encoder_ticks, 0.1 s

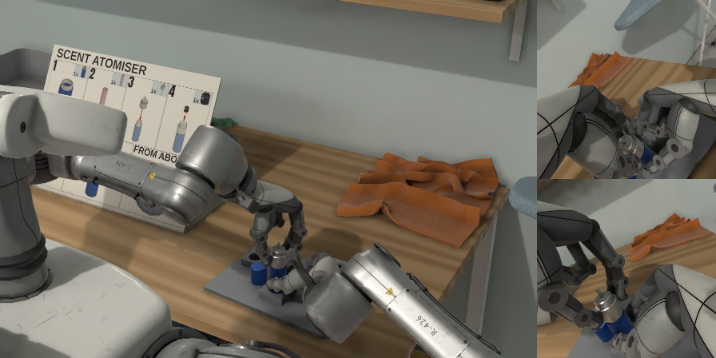R joints 44 50 -46 122 -149 46 -69, 568 -1 45, 13 85 -51, 99 -15 0, 11, tips 15 31 134, 16 68 135, 7 48 67, -11 46 60. L joints 74 44 -68 129 49 -85 78, 568 5 90, 0 0 -100, -93 36 0, 25, tips 15 -30 135, 26 -71 135, 7 -71 135, -11 -44 71. Torso joints 537. Camera -373 -554 816, 75 46 -47, 52 -86 -1
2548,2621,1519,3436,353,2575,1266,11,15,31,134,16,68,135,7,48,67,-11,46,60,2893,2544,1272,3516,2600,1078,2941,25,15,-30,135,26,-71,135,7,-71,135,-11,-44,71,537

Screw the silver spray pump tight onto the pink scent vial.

2548,2621,1519,3436,353,2575,1266,0,18,67,119,23,35,119,7,48,68,-11,45,61,2882,2579,1286,3507,2650,1198,2765,20,15,-30,134,26,-67,135,7,-66,135,-11,-44,71,537
